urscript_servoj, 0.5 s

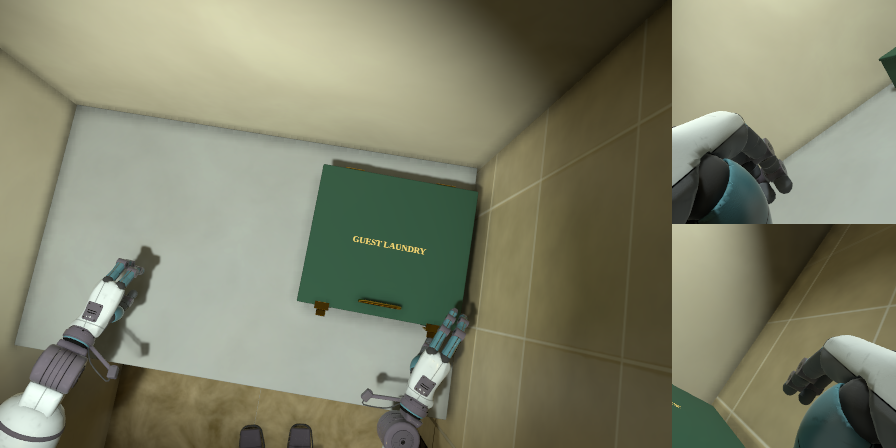R joints -13 22 9 116 -59 -36 80, 547 -510 182, 68 -45 -58, 48 -32 82, 116, tips 21 -12 152, 30 124 155, 6 124 155. L joints 17 43 -25 108 25 -36 20, 676 238 143, 40 -14 -91, -86 29 -42, 46, tips 21 -25 153, 30 -90 154, 6 -91 155. Torso joints 568. Base. Camera 629 -265 1330, 15 0 -99, -2 -100 0
servoj([-0.2299, 0.3840, 0.1492, 2.0269, -1.0312, -0.6275, 1.3971]) # right
rq_move(7) # right
set_thumb([0.021, -0.012, 0.152]) # right
set_index([0.030, 0.124, 0.155]) # right
set_middle([0.006, 0.124, 0.155]) # right
servoj([0.3033, 0.7447, -0.4338, 1.8868, 0.4419, -0.6362, 0.3561]) # left
rq_move(157) # left
set_thumb([0.021, -0.025, 0.153]) # left
set_index([0.030, -0.090, 0.154]) # left
set_middle([0.006, -0.091, 0.155]) # left
set_torso([0.568])
set_base([0.000, 0.000, 0.0000])

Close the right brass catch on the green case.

servoj([-0.2122, 0.3855, 0.1467, 2.0145, -1.0267, -0.6256, 1.3927]) # right
rq_move(34) # right
set_thumb([0.022, -0.003, 0.155]) # right
set_index([0.030, 0.123, 0.155]) # right
servoj([0.3047, 0.7437, -0.4354, 1.8840, 0.4426, -0.6361, 0.3552]) # left
rq_move(158) # left
set_thumb([0.022, -0.024, 0.153]) # left
set_index([0.029, -0.091, 0.155]) # left
set_middle([0.006, -0.090, 0.154]) # left
set_base([0.000, 0.000, 0.0002])
